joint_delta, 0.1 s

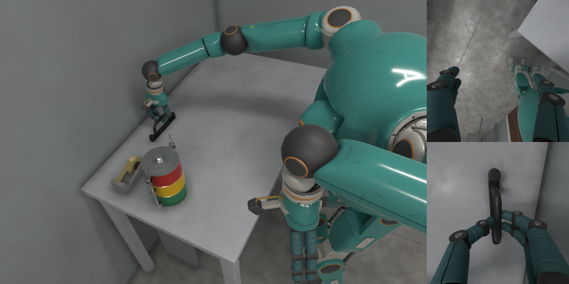R joints 82 42 -78 34 90 -70 39, 647 -355 56, 10 -6 -99, 86 -49 11, 6, tips 0 -12 145, 12 12 146, -12 11 146. L joints 25 121 5 129 -54 86 -48, 286 334 340, 0 0 -100, 0 -100 0, 126, tips 0 75 145, 12 -74 147, -12 -74 147. Torso joints 473. Base. Camera 393 614 903, 4 -69 -72, -99 4 -10

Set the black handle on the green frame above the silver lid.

R501501500502500499501494t500513494i500492497m500491496 B500500500
